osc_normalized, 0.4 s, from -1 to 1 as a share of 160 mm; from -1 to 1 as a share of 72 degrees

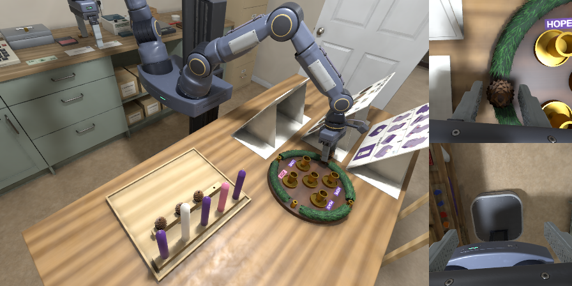R 372 -58 336, 0 0 -100, 0 -100 0, 110. L -84 768 65, 3 28 -96, 99 -10 0, 45. Base. Camera 667 812 643, -55 -46 -69, -70 71 9

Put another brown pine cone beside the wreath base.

[0.000, 0.000, 0.000, 0.000, 0.000, 0.000, -1.00, 0.003, 0.004, 0.186, 0.001, 0.001, 0.006, 0.17, 0.000, 0.000, 0.000]
